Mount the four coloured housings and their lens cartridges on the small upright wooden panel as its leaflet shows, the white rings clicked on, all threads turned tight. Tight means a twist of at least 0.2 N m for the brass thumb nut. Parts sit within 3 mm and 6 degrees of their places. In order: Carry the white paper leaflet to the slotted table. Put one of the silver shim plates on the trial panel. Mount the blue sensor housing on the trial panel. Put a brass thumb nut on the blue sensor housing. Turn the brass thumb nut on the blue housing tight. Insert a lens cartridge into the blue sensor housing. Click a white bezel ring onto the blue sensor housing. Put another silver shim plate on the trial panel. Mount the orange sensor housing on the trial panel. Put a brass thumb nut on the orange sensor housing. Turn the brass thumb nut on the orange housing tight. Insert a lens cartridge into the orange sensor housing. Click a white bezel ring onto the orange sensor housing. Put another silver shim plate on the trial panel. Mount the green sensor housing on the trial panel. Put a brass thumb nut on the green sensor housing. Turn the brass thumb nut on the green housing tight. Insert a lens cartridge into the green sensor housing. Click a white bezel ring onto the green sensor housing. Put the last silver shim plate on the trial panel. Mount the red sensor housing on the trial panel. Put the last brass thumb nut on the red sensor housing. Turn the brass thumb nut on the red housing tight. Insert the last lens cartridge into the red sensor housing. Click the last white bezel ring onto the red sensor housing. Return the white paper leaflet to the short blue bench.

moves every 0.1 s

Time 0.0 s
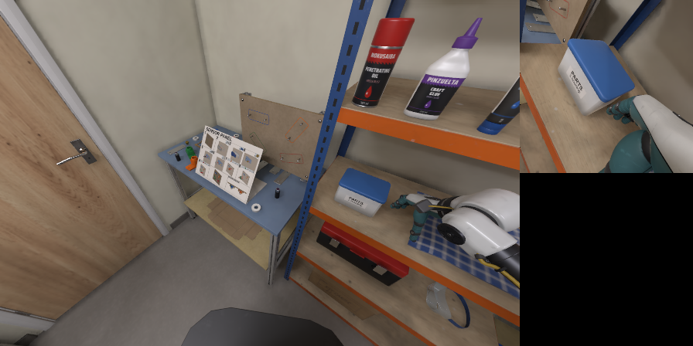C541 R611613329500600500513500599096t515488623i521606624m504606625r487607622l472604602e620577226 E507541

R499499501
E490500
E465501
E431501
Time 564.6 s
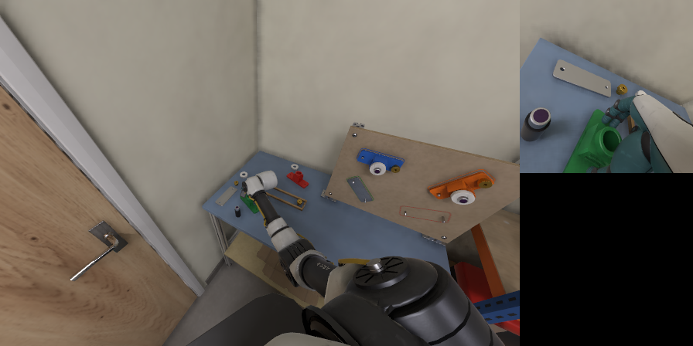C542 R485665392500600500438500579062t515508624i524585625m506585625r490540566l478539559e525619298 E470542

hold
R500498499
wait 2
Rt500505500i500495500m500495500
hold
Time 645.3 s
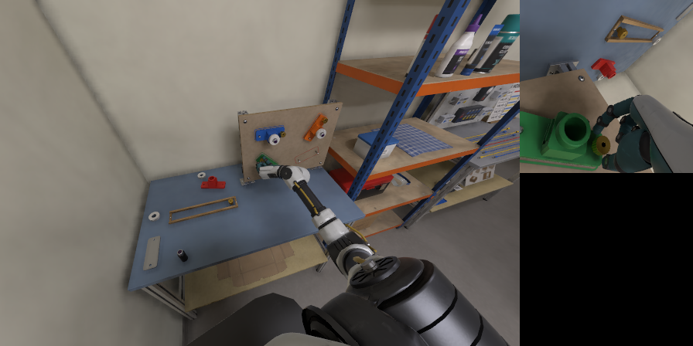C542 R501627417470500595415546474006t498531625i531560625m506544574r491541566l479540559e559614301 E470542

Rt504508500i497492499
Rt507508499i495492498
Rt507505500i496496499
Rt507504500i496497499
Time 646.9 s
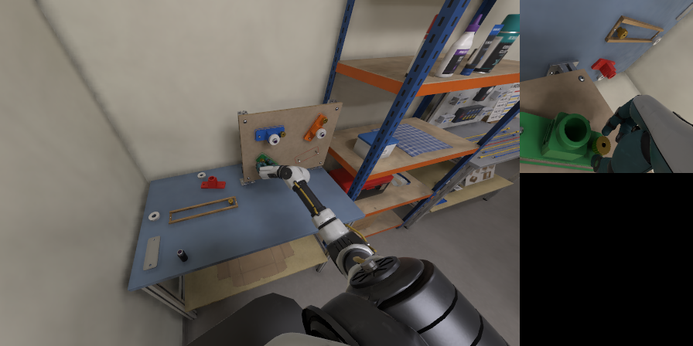C542 R501627417470500595415546473017t513523625i517567625m506544574r491541566l479540559e558614301 E470542

Rt484506500i514495500
Rt486508500i513492500
Rt494508500i506492500
Rt502509499i499492499
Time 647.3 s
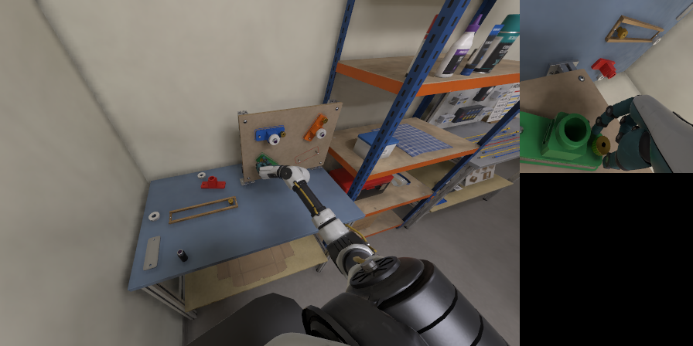C542 R501627417470500595415546474005t498532625i532559625m506544574r491541566l479540559e558614301 E470542

Rt507509499i495492498
Rt508505500i495494499
Ri496497499
Rt507503500i496497499
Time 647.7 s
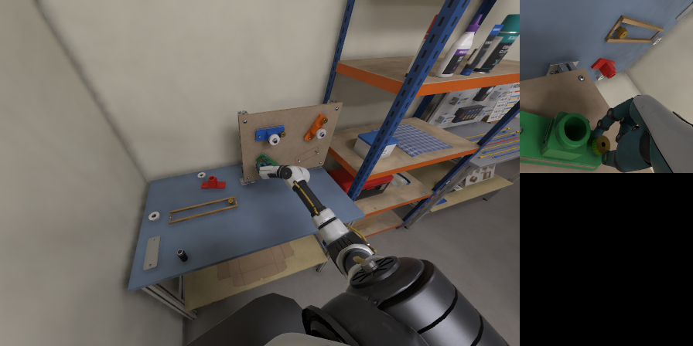C542 R501627417470500595415546474002t501533625i527557625m506544574r491541566l479540559e558614301 E470542

Rt508503499i495498498
Rt509503499i494498498
Rt511503499i494498498
Rt511504499i494497499
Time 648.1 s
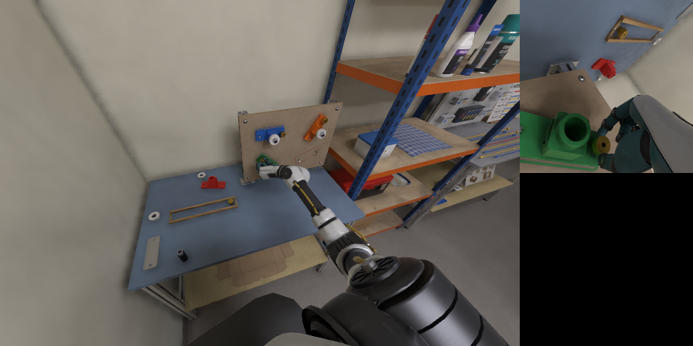C542 R501627417470500595415546474008t507529625i521561625m506544574r491541566l479540559e558614301 E470542

Rt510506498i494496498
Rt509507498
Rt505500500i497501500
Rt504498500i499503500
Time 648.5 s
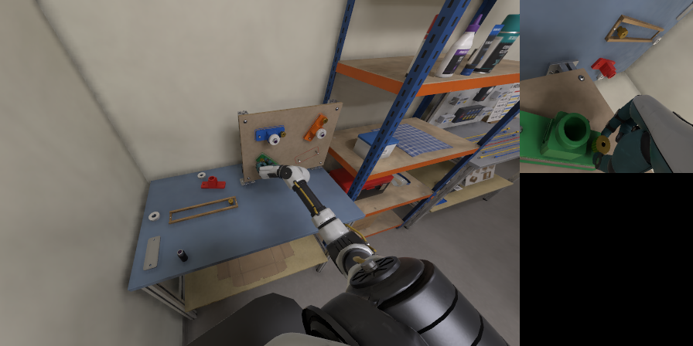C542 R501627417470500595415546473012t514527625i515563625m506544574r491541566l479540559e558614301 E470542

Rt502496500i499505500
Rt499497500i502504500
Rt492499500i508502500
Rt485504500i513497500
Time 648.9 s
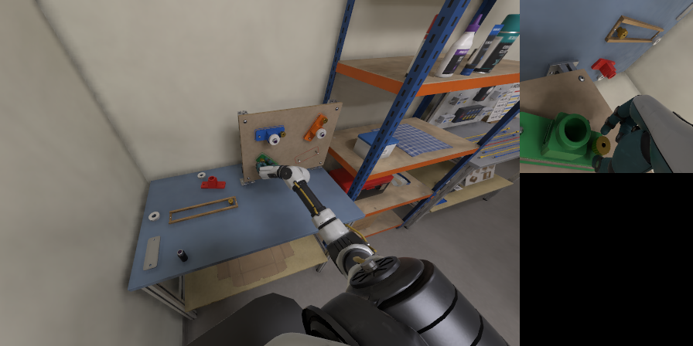C542 R501627417470500595415546473016t510524625i521567625m506544574r491541566l479540559e558614301 E470542

Rt485508500i514493500
Rt491509500i508492500
Rt499508499i501492499
Rt505508499i496492498
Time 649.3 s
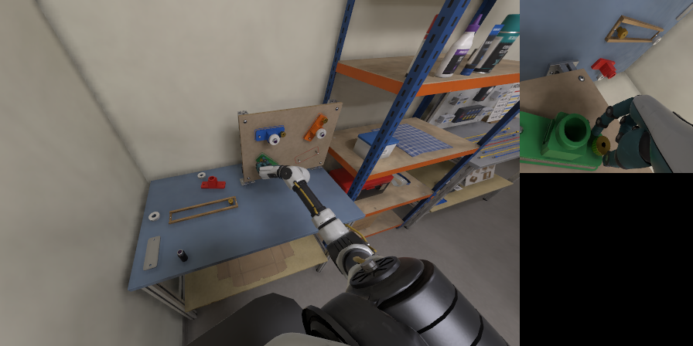C542 R501627417470500595415546474004t499532625i531559625m506544574r491541566l479540559e558614301 E470542

Rt507508499i495492498
Rt507504500i496496499
Rt507503500i496497499
Rt508503500i496498499
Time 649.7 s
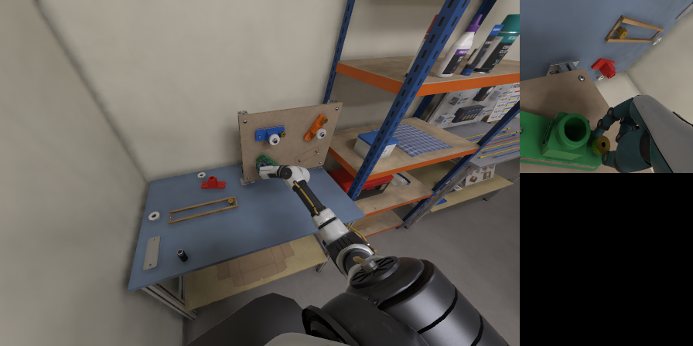C542 R501627417470500595415546473003t502533625i527557625m506544574r491541566l479540559e558614301 E470542

Rt509503499i495498498
Rt510503499i494498498
Rt511504499i493497499
Rt511505499i494496499
